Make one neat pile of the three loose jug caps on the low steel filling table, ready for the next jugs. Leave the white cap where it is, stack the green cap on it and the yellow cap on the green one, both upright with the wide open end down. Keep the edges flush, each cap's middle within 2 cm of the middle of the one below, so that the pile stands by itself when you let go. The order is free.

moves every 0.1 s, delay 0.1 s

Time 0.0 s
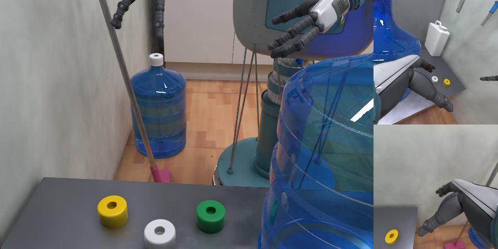C533 R473561441469584457414494551096t515488623i521606624m504606625e470470468 L544558421420553527522485596096t515512623i521394624m504394625e644576444

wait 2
R498501502499503498500
R494503505498508496500e495499507
R490505508496513494500e492498512
R488508510495518491500e488499517
R487511513493523487500e485500523
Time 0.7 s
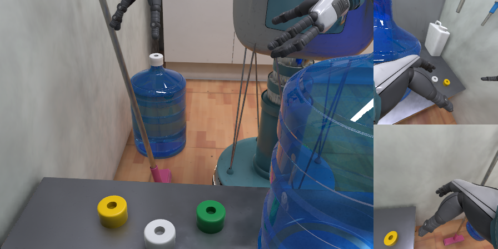C533 R471562443468585457419500559096t515488623i521606624m504606625e468470471 L544558421420553526522485596096t515512623i521394624m504394625e644576444

R486512515490528485500e483501528
R488515516488533482500e482503532
R492518515486537479500e480508537
R496521511484542476500e479512540
R500522506482546474500e479518542
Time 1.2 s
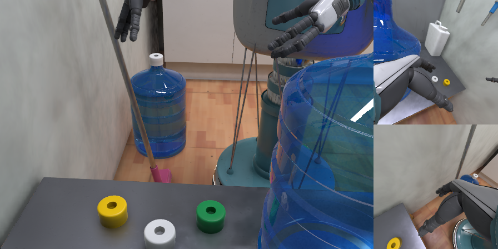C533 R465570450471585457465532588096t515488623i521606624m504606625e459471486 L544558421420553527522485596096t515512623i521394624m504394625e644576444

R504522499480549471500e480523544
R507522491479553469500e481530545
R508521482478556467500e484537543
R508519472479557465500e487544538
R505517464479558462500
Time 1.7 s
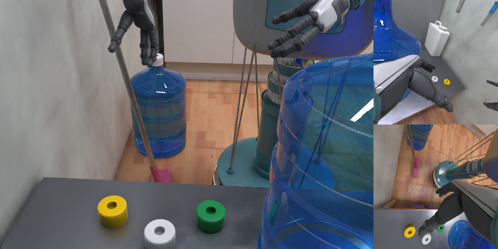C533 R467581448473583451565553554096t515488623i521606624m504606625e450485509 L544558421420553527522485596096t515512623i521394624m504394625e644576444

R501516460481559461500
R498517457483559459500
R496520455486558458500e503562513
R496525455489555458500e507566502
R499530456492552458500
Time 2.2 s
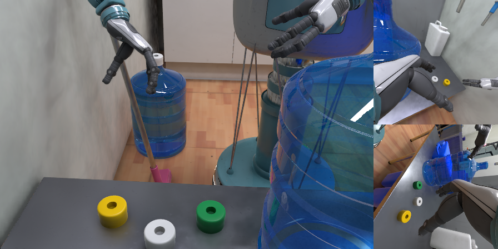C533 R467591427479584451585491449096t515488623i521606624m504606625e448514522 L544558421420553527522485596096t515512623i521394624m504394625e644576444

R503535459496549459500
R510540462499545461500
R519543464502541464500e522550468
R527544468505537468500e524543463
R534540471507533472500e525535460
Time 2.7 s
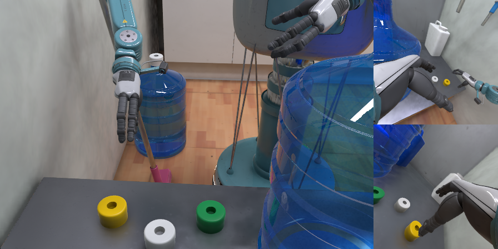C533 R471610406502589454494454411096t515488623i521606624m504606625e456545512 L544558421420553526522485596096t515512623i521394624m504394625e643576444

R539538476508529476500e527530459
R542533479509525480500e527523458
R543527483509522484500e527517459
R541521486509519488500e526511461
R538516489509516492500e525507464
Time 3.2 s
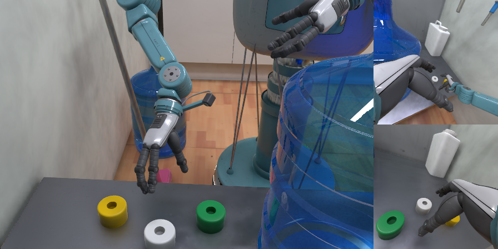C533 R492629394519590461436481425096t515488623i521606624m504606625e469560490 L544558421420553526522485596096t515512623i521394624m504394625e643576444

R533511492508513494500e523504468
R528507494507510496500e520501473
R523504495506508498500e517499477
R518503497504507499500e514499482
R513502498503505499500e510499487
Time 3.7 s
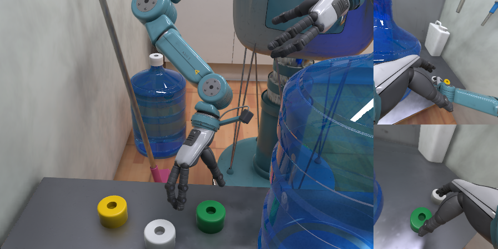C533 R508635389521593469419498441096t515488623i521606624m504606625e480561474 L544558421420553526522485596096t515512623i521394624m504394625e644576444

R507500499502503500500e506499492
R503500500
hold
hold
R500510501t500501500i500499500m500499500
